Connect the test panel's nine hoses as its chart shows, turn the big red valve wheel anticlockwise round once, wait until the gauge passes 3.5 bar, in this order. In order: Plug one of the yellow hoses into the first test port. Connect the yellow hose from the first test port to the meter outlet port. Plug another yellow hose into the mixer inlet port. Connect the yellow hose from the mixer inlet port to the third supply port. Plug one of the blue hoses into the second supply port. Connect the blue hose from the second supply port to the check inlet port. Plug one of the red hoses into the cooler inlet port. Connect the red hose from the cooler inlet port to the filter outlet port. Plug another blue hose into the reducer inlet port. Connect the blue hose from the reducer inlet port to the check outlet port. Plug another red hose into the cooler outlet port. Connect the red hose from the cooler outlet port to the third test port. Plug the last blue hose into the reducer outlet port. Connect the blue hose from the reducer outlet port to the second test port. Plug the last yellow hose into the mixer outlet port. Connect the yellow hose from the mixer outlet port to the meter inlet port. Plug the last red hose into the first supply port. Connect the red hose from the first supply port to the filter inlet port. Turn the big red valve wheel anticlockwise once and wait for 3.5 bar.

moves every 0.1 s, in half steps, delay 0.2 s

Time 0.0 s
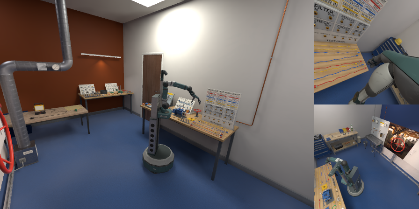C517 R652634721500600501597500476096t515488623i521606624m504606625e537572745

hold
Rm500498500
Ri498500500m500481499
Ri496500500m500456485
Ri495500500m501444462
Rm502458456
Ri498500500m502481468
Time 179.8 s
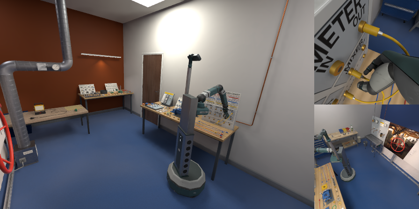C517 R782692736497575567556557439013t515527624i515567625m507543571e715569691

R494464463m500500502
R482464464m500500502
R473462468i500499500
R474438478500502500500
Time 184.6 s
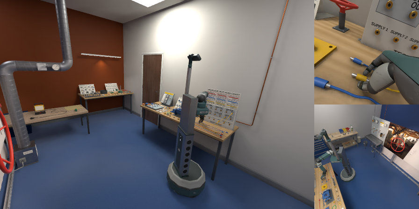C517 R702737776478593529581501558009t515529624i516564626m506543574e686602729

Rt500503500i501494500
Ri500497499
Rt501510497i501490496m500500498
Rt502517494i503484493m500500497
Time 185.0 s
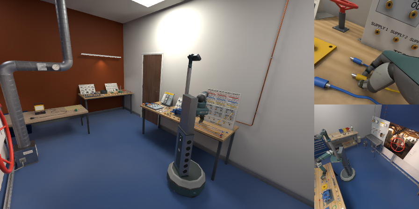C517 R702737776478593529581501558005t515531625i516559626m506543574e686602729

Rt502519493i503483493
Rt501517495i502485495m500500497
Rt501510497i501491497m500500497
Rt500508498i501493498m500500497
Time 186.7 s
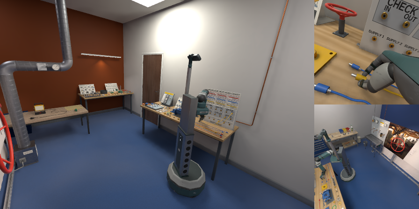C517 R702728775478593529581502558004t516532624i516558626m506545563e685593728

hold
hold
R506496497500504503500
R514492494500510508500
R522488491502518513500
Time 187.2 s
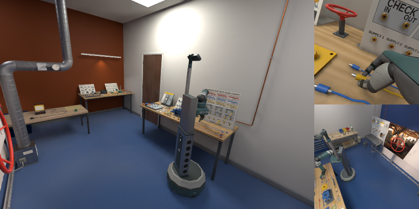C517 R701728776477593529581502558004t516532624i516558625m506545563e685593728

R528486488500524517500
R535482484502532521500
R541478481502538524500
R544476481500542525500
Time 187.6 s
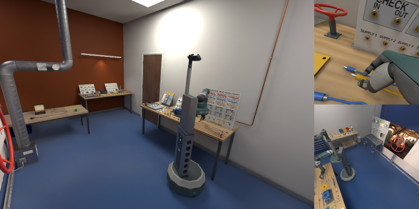C517 R706725774473591532588509547004t516532624i516558625m506545563e688590726

R545476479502542527500
R546476478502544524500
R546476478502544524500
R546476478502544524500
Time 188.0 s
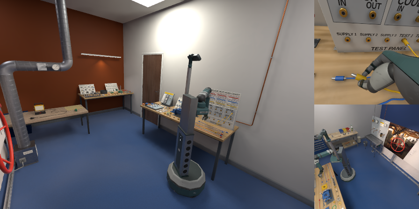C517 R715719770468584544595528515004t516532624i516558625m506545563e694583721

R545474479502544524500
R545474479500544523500
R546474478502544521500
R545476477502546521500
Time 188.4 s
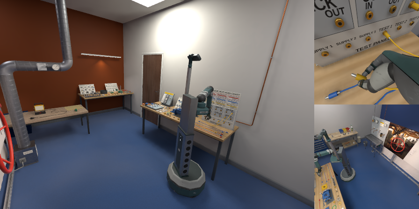C517 R724714767469578555589544488004t516532624i516558625m506545563e697579718

R545474479502546521500t502511497i501491497
R544474481500546520500t502510497i501492497
R543476478500544520500t502512496i501490496
R542480479499544518500t502514496i502488496
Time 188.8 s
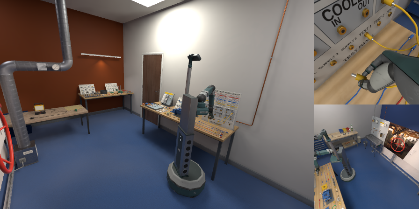C517 R734709763478572566572557460004t516532624i516558625m506545563e700574713

R538492484499540516500t501511497i501489497
R528532494499524510500t501509497i501491497
R518568504t501510497i501489496
R521566515t501512496i502487495
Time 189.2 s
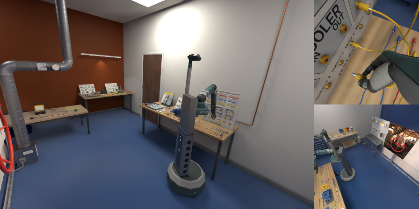C517 R744705759492570571545566440003t516533624i516559626m506545563e703574710

R530542524t502515495i503485494
R527520521t502517495i503484494
R517510514t502519493i503482493
R510504507t501516495i502485495
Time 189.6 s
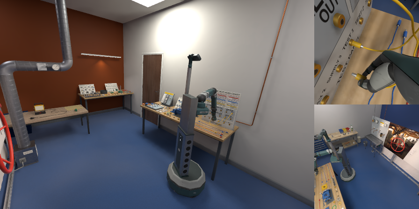C517 R748717763492571570543566439003t516533624i516558625m506545563e705585712

Rt501509497i501490497
Rt500507498i501492497
hold
Rt501508498
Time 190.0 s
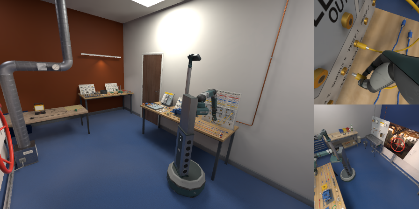C517 R751719765492571570543566439003t516533624i516559626m506545563e706588712

R503500503
R507500507501498499500
R509498508500496497500
R509498508
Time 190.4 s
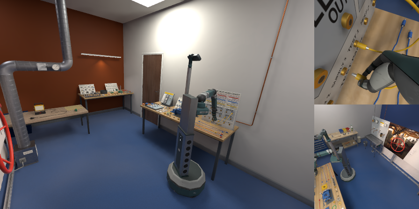C517 R751718765492570571544566439004t516532624i516558625m506545563e706588712

R509498508
R507500507
R507500507
R507500507
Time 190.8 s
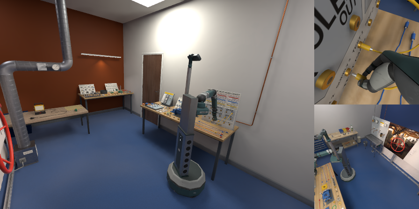C517 R753718767492570571545566440004t516532624i516558625m506545563e706590712

R507500504
R507500504
R504500504500500500500
Rt501510497
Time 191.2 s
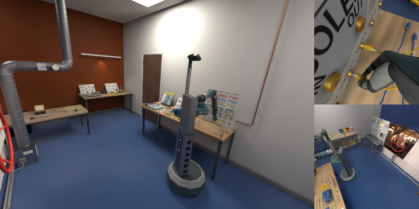C517 R754718768492570570545566440004t516532624i516558625m506545563e706591712

Rt502511497i502489497
Rt502513496i502487496
Rt502517494i503483494
R503498503t504526489i505474488m500500501
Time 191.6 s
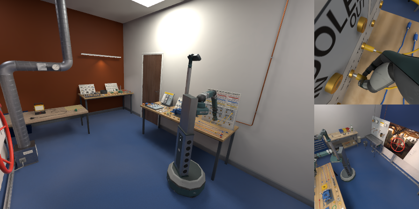C517 R755719769491571570545566440004t515533624i516559625m506545563e706592712

R504496504t504529487i506472486
R506496506t505529487i506470485
R507496507m500501500
R506496508
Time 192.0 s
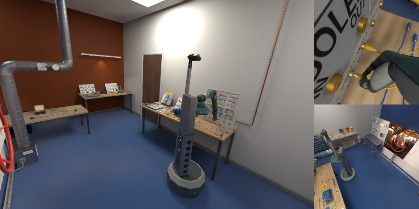C517 R755718769491571570545566440002t515535624i516558625m506545563e706592712

R507496510
R507496510
R507496510
R507496510
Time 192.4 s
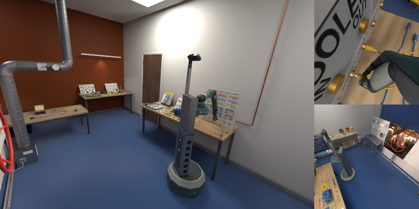C517 R755718769491571570545566439002t514535623i516558625m507545563e706592712

hold
hold
hold
R506496506
R507494504
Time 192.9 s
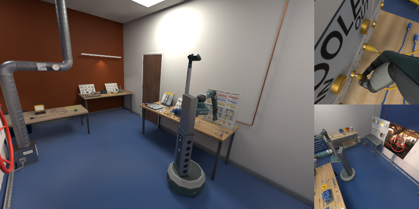C517 R755718770491571570545566439002t515535623i516558625m507545563e706592712

R507494504
R509494506
R509496506
R506498506
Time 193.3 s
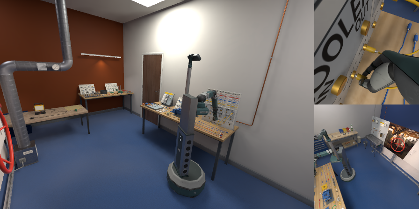C517 R756718769491571570545566439002t515535623i516558625m507545563e706592712

R504498507
hold
R504496507
R504494507
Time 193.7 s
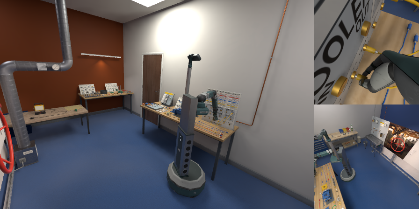C517 R756718769491571570545566439002t514535623i516558625m507545563e706592712

hold
R504496507
hold
hold
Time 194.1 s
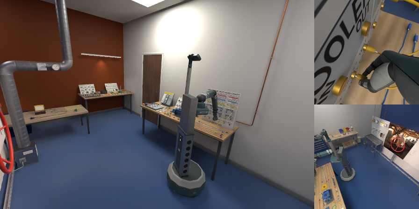C517 R756718769491571570545566439002t515535623i516559626m507545563e706592712

R503498503t503514495i503484494
R500498500t499500500i500499500
R499498499501498499500t500498500i500502500
R496498496503496497500t500496500i500504500
R491500492501496496500i500503499
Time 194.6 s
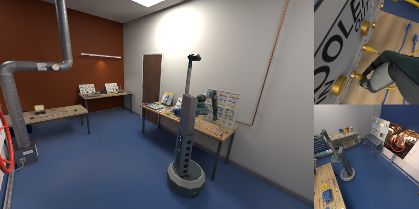C517 R756718769491571570545566440004t515534624i516560626m507545563e706592712

R486504489501496496500
R484504488503496494500i499502500m500500502
R484504488503494494500m500499505
R491502492m500498507
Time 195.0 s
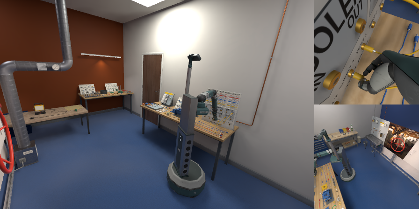C517 R753718767491570571550565443009t515531624i516563625m507545563e706590712

R497500497t500499501m500499504
Ri500499500m500500502
Rm500500502
Rt501505500i501494500m500500505
Ri501494500
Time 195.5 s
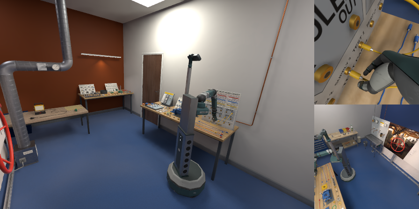C517 R752718766491569572552565444010t515530624i515565626m507544569e706589712

R500502500t501505500i501494500
Rt500504500i501494500
Rt500504500i501494500
Rt500504500i501494500
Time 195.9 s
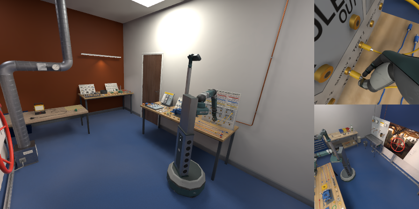C517 R752719766491569571552565444002t515534624i516559626m507544574e706589712

Rt500501500i500497499
Rt500507498i501491497m500500499
Rt501512496i502486495m500500497
Rt501515495i502484494
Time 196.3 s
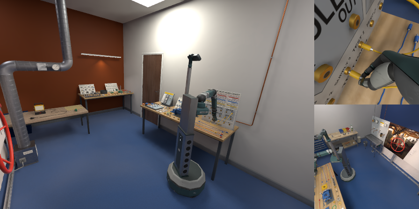C517 R752719766491569571552565444000t515536625i516555626m507544574e706589712

Rm500500497
Ri503485494m500500497
Rm500500497
Rm500500497
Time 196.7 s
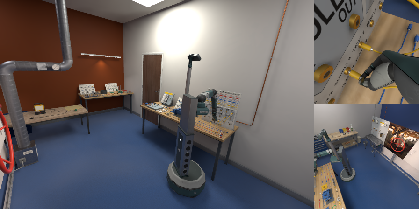C517 R752719766491569571552565444000t515537625i516554626m507544570e706589712

Rm500500497
hold
R501498501m500500497
R506498506
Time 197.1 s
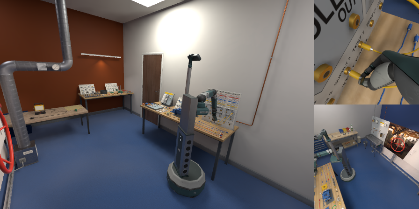C517 R752719766491569571552565444000t516537625i517554626m507544566e706589712

R510498510
R513496513m500501498
R517494514
R517492517
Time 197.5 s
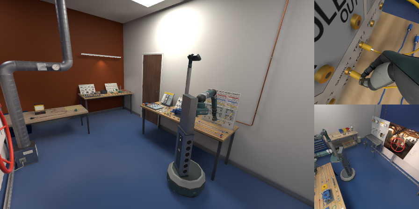C517 R753719767491570571551565443000t514537624i517554626m507544564e706590712

R517492517
R516492518
R513494518
R512492517503500497500
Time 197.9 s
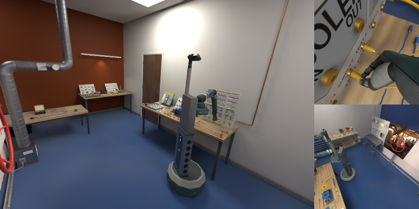C517 R754718768491570571551564443000t512538624i517555626m507545563e706590712

R513490515
hold
R512492517
hold
hold
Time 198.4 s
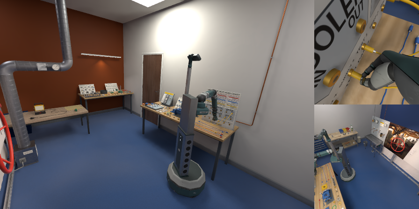C517 R754717768490570571551565443000t512539624i517556626m507545563e706590712

R507494513
R503492508t504507498i502489496m500500502
R500494506t503496500i499501499m500499506
R499494501t502489501i498509499m500497509
R497494497t502487501i499510499m499499509
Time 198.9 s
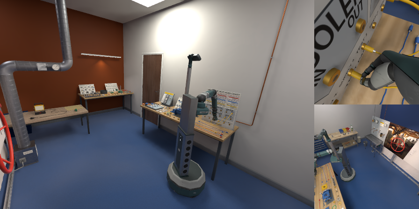C517 R754717768491570571551565443000t513539624i517556627m507545563e706589712

R494494492i499510498
R495490485t500496500i499505500m500500502
R497482477i500501500m500500501
R499472469499500499500
